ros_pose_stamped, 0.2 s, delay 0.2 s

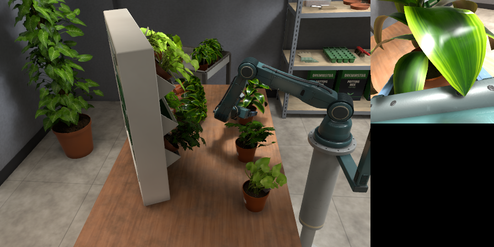R 316 -346 82, -51 -76 -39, -83 56 -2, 95. Camera 428 1042 878, 13 -84 -53, -99 -12 -5
pose: {position: {x: 0.3157, y: -0.3463, z: 0.0819}, orientation: {x: 0.385, y: -0.740, z: 0.264, w: 0.484}}
gripper: {position: 0.0950}

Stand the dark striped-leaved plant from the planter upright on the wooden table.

pose: {position: {x: 0.3149, y: -0.3473, z: 0.0761}, orientation: {x: 0.382, y: -0.741, z: 0.265, w: 0.485}}
gripper: {position: 0.0872}
